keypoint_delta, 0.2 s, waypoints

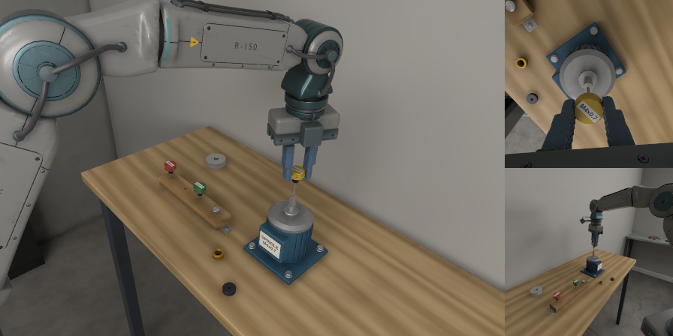R 101 369 550, 2 100 0, 96 -2 27, 28. Base. Camera 1437, 3 55 83, 100 -5 0

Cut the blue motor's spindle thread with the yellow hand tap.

R499500500526500521473501485 B500500500
